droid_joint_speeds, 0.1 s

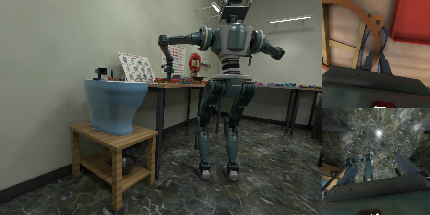R joints 57 66 -39 126 92 -114 55, 347 -298 1023, -1 0 -100, 0 -100 0, 110. L joints 72 82 -95 102 83 -69 65, 372 452 827, -1 0 -100, 69 -72 -1, 19. Torso joints 395. Base. Camera -1326 582 846, 98 -4 -18, -3 -100 5

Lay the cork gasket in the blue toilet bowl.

[0.00, 0.00, 0.00, 0.00, 0.00, 0.00, 0.00, 0.00, 0.00, 0.00, 0.00, 0.00, 0.00, 0.00, 0.00, 1.00, 0.000, 0.000, 0.000, 0.00]
